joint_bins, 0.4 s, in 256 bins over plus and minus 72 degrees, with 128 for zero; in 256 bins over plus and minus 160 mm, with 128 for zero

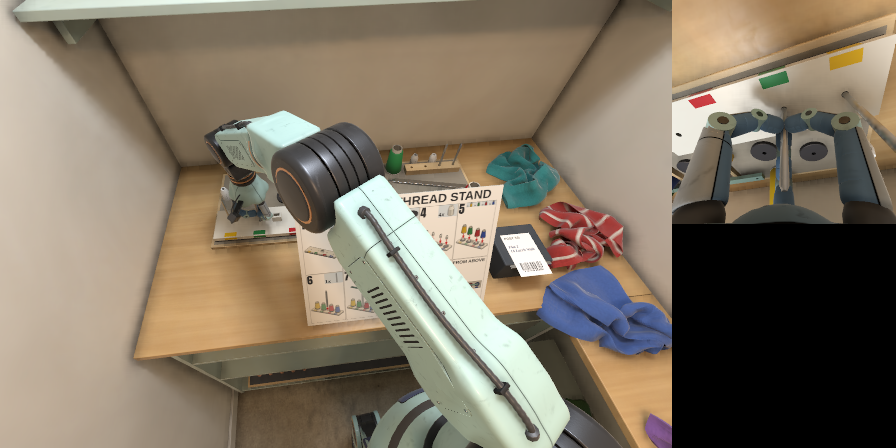R joints -32 58 59 -6 57 -7, 565 347 58, 6 -2 -100, 74 67 3, 2, tips 0 -9 131, 9 5 131, -8 4 131. Torso joints 315. Base. Camera 40 201 707, 58 -7 -81, -12 -99 0

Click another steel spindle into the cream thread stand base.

128 125 129 128 129 128 31 128 118 129 137 134 130 119 133 130 128 128 128 128
